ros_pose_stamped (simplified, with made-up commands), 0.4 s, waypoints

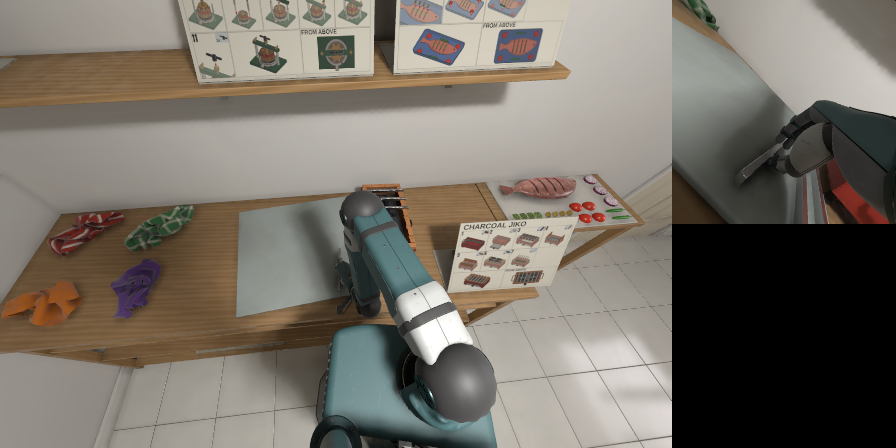R 416 213 33, 37 20 -91, 79 44 42, 21, tips 14 29 124, 21 65 126, 4 65 125. Base. Head 7 55. Camera 11 182 953, 57 7 -82, 12 -99 0
pose: {position: {x: 0.4165, y: 0.2130, z: 0.0325}, orientation: {x: 0.497, y: 0.840, z: 0.186, w: 0.111}}
gripper: {position: 0.0214}
thumb: {thumb_x: 0.0143, thumb_y: 0.0289, thumb_z: 0.1243}
index: {index_x: 0.0207, index_y: 0.0653, index_z: 0.1257}
middle: {middle_x: 0.0040, middle_y: 0.0653, middle_z: 0.1250}
base: {forward: 0.0000, left: 0.0000, turn_left: 0.000}
head: {pan: 0.120, tilt: 0.961}

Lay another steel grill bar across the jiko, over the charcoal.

pose: {position: {x: 0.4176, y: 0.2663, z: 0.0325}, orientation: {x: 0.452, y: 0.865, z: 0.191, w: 0.102}}
gripper: {position: 0.0223}
thumb: {thumb_x: 0.0150, thumb_y: 0.0286, thumb_z: 0.1245}
index: {index_x: 0.0207, index_y: 0.0654, index_z: 0.1257}
middle: {middle_x: 0.0041, middle_y: 0.0654, middle_z: 0.1250}
